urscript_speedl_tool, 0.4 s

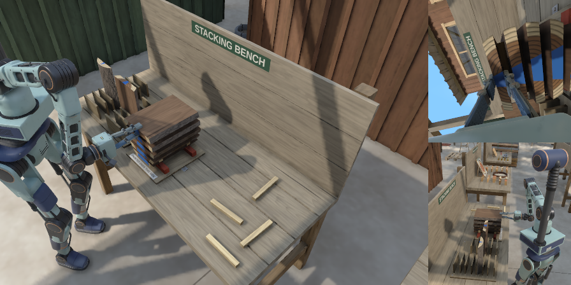R -311 927 1043, 73 1 68, -1 100 -1, 23. Base. Camera 1144, 1 69 72, 100 -1 0

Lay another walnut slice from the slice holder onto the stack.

speedl(in_tool([0.000, 0.008, 0.000, 0.05, 0.00, 0.00]), a=5)
rq_move(255)
set_base([0.000, 0.000, 0.000])
